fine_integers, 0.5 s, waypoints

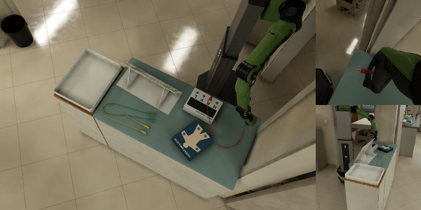R 77 -500 865, -11 27 -96, 93 -32 -19, 2, tips 18 34 106, 19 57 108, 6 45 65, -10 42 57. Base. Camera -385 -1249 2526, -7 39 -92, 97 25 3
7690,-50018,86536,-23420,-16310,-938,176,1789,3415,10595,1878,5713,10758,612,4468,6470,-1001,4206,5713,0,0,0

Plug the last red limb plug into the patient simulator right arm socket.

6846,-51254,89316,-26125,-14432,7635,45,1890,4235,10278,1973,5029,10426,613,4540,6298,-999,4248,5668,-1,0,-3
